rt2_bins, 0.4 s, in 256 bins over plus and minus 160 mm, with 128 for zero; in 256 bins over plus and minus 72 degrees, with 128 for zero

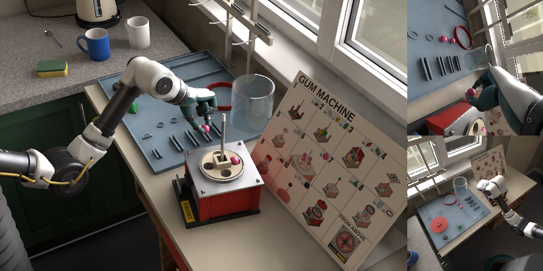R 630 -327 136, 12 -40 -91, 95 30 0, 9, tips 15 30 124, 16 62 125, 7 45 63, -10 43 56, -22 42 51. Base. Camera -37 -1048 969, 51 55 -66, 74 -68 0

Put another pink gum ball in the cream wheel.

0 108 71 144 128 128 99 255 128 128 128 128 128 128 128 128 128 128 128 128 128 128 128 128 128 128
